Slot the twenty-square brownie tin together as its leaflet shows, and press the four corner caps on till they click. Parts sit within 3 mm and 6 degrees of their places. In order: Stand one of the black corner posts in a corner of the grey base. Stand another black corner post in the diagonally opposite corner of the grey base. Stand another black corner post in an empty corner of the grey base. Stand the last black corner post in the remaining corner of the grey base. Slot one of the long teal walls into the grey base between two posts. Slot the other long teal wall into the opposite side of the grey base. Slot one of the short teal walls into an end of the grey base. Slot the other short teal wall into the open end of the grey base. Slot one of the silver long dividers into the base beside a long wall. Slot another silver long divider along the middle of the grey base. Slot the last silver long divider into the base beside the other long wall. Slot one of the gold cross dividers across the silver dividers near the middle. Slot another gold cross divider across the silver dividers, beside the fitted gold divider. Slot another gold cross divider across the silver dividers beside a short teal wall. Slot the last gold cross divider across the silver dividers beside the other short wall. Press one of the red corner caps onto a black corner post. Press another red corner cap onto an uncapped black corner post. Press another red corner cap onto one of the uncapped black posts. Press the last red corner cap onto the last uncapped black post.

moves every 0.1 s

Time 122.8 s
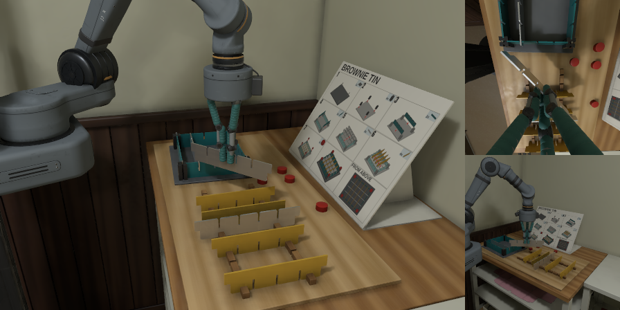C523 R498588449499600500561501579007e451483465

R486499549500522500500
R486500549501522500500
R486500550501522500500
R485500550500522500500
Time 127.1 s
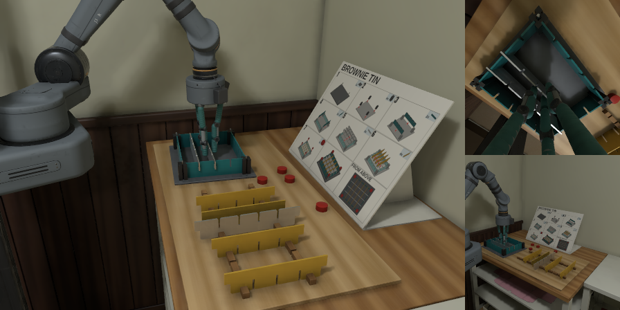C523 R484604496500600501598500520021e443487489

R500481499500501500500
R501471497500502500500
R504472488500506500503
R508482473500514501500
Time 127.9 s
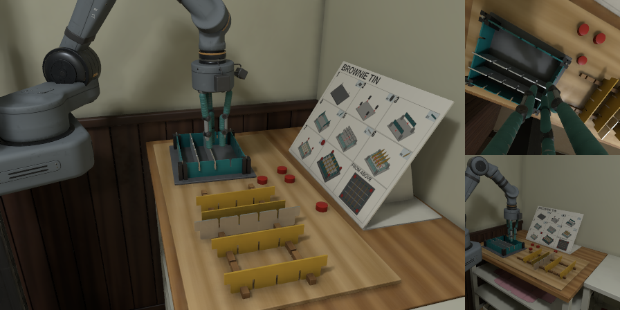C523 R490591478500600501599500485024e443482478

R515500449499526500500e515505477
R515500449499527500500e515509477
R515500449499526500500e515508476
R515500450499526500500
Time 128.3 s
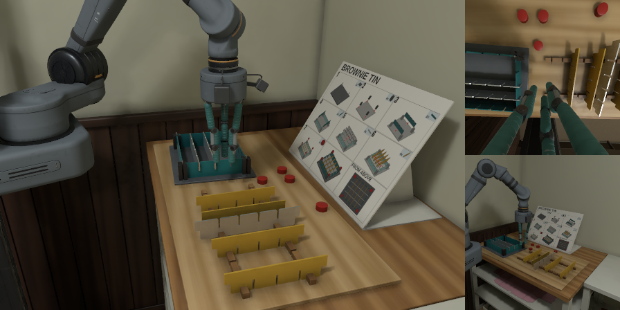C523 R497591452500600501582501443024e450485467

R515500450499526500500
R515501449499526500500
R515500449499526500500
R516500450499526500500
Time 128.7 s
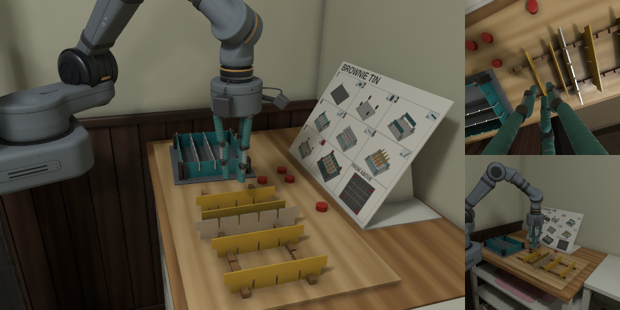C523 R504591430499600500553501415024e458489455

R514503455499524500500
R511508463500519499500
R507512475500513499500
R504514488499506499500
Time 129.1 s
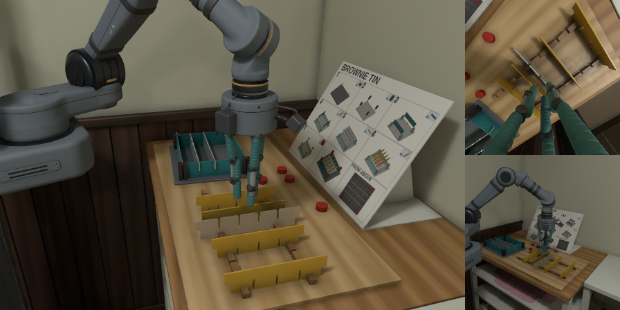C523 R508593415499600501528501404024e465494443

R502511498
R500505501
hold
R500500500500500500500
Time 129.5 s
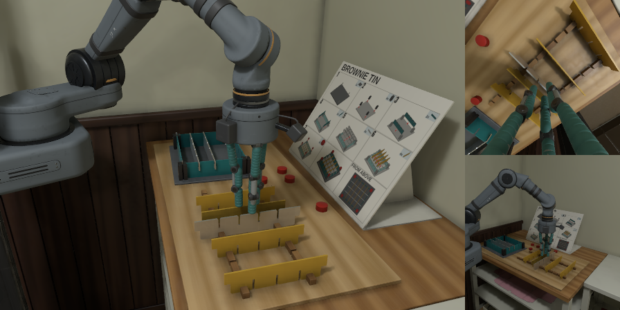C523 R509597413500600500525500403024e466495443

hold
hold
hold
hold
R500504500
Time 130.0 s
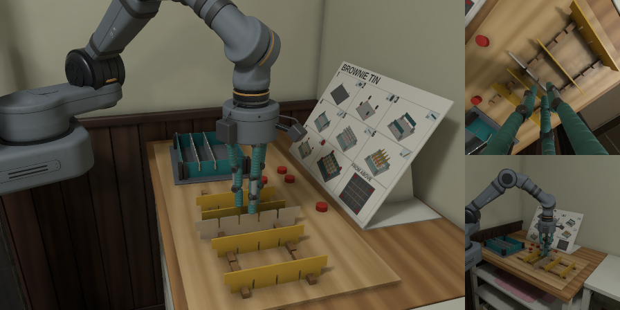C523 R509597413500600500525500403024e466495443

R500508500
R500514500
R500517499
R500515500
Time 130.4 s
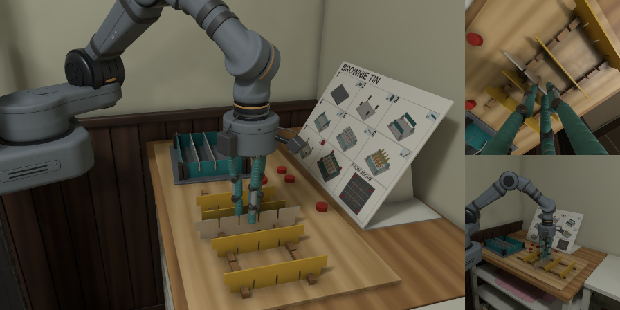C523 R509603413500600500525500403024e468498442

R500510500500500500475
R500505500
R500502500
R500501500
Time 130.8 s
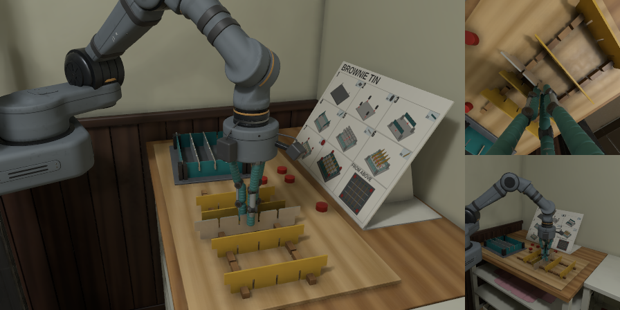C523 R509606413499600500525500403009e468499441

hold
hold
R500495500
R500488500
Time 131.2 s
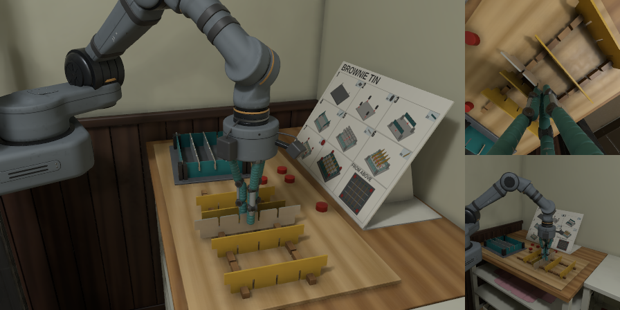C523 R509604413499600500525500403007e468499442

R500477500
R499469500
R499466505500498500500
R498469512500494500500
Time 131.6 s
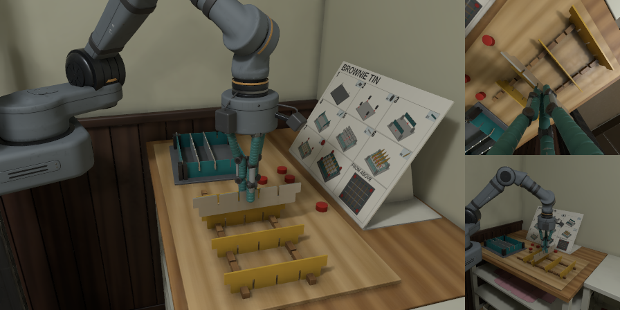C523 R509591415500600500528500404007e464493444

R496481526500487500500
R493493539500481501500
R492499546500477501500
R491500549501475500500
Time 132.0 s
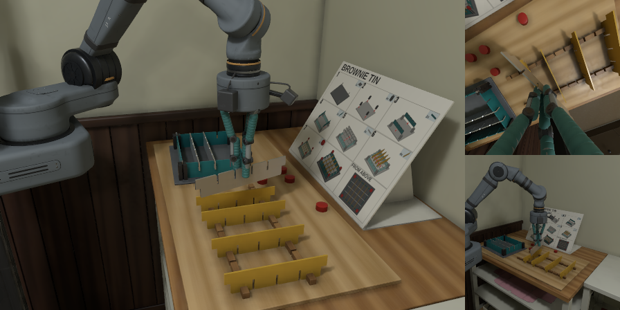C523 R506588432500600499555500417007e459488454

R491500550501475500500
R491500550500475500500
R491500550500474501500
R491500550500474501500
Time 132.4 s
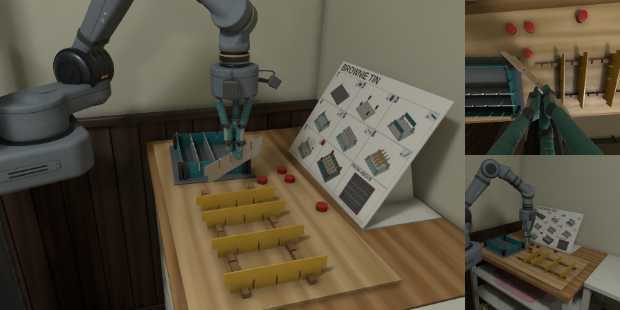C523 R502588454500600499583500444007e453485466

R491500550501475500500
R491500550501475500500
R491500550501475500500
R492499550500475500500
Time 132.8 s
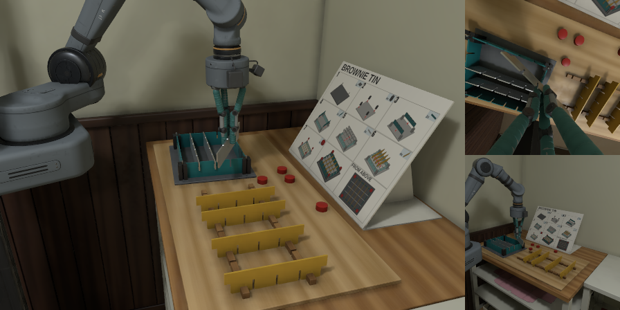C523 R498588473500600500597500475007e447484477

R492500550500475500500
R492500549501476500500
R492503541501479500500
R494506532501484500500e497506515
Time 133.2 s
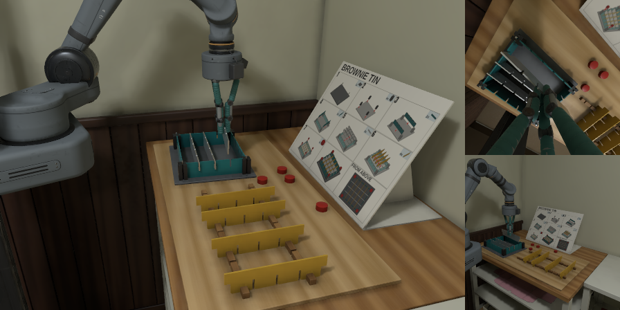C523 R495589495500600499599500514007e444484487

R497510518501491500500e500509510
R499511507501496500500e503506504
R500507501
R501502499500500500500
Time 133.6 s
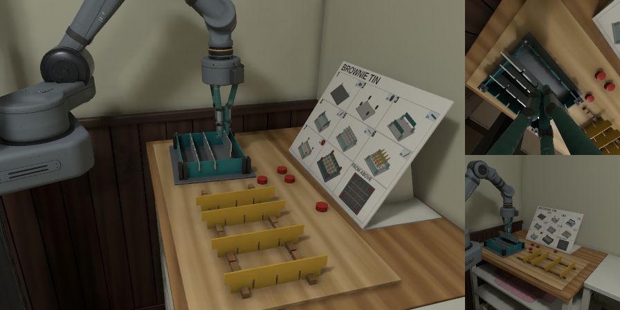C523 R494592499500600500598500520007e445486489

hold
hold
hold
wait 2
R499501500
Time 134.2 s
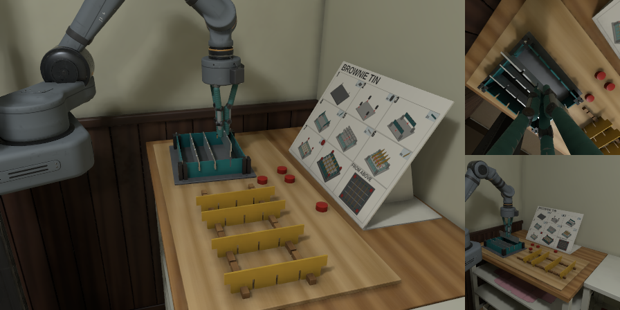C523 R494592499500600500598500519007e445486489

R499502501500500499500
R500503501
R500504500
R500505500
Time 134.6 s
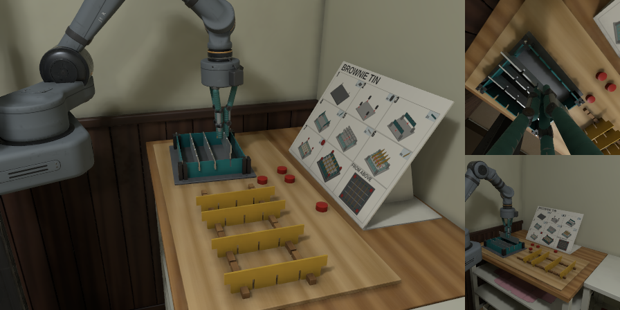C523 R494594499501600500598499519007e445487490

R500505500
hold
hold
hold
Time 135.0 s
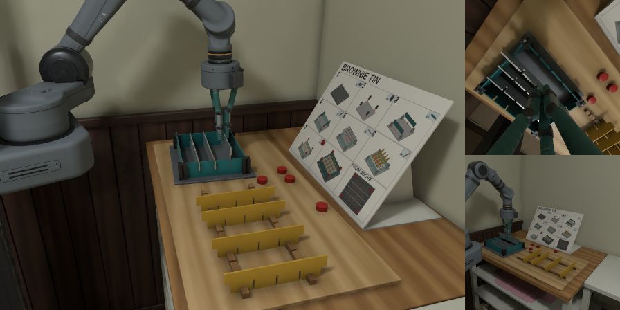C523 R494595499501600500598499519007e446487490

R500504500
R500510500
R500515500
R500517500
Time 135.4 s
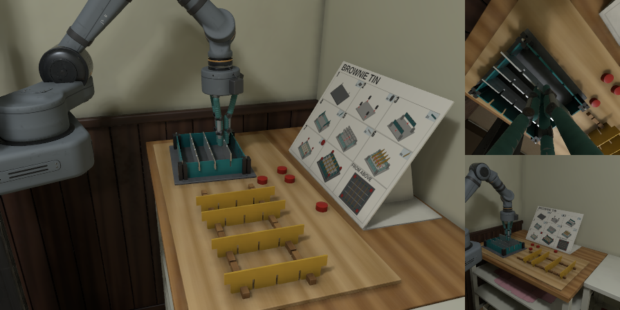C523 R494599499500600500598500519007e447489490

R500515500
R500511500
R500506500
hold
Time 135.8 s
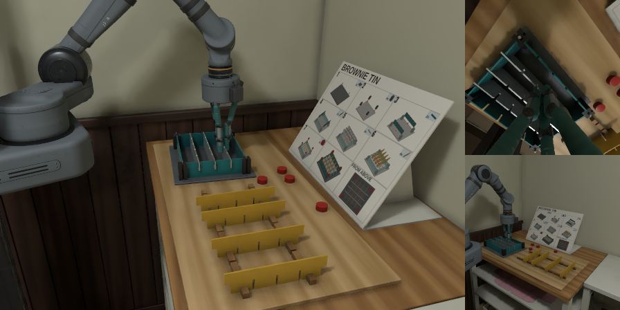C523 R494604499501600500598499519007e449491491

hold
R500500500500500500514
hold
hold
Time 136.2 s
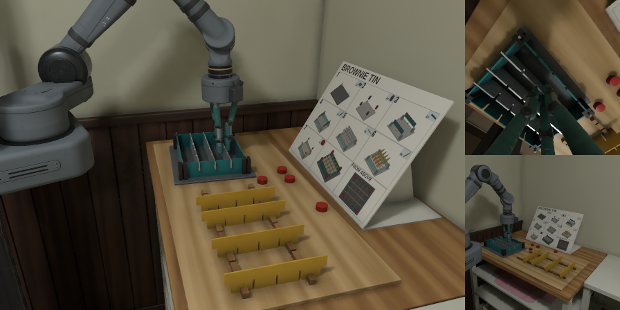C523 R494604499501600500598499519014e449491491

hold
R500499500
R500494500
R500486499
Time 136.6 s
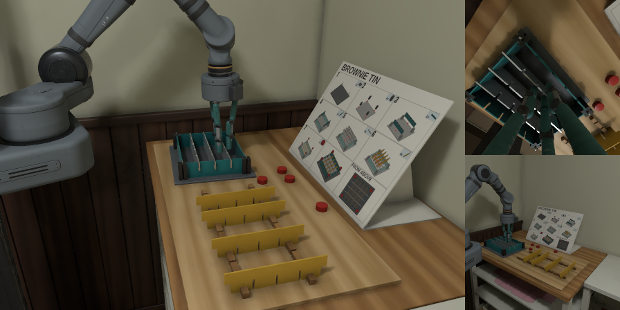C523 R494603499501600500598499519021e449491491

R501475497500499500500
R502468493500497500503
R505476478500491501500
R509489462500486501500
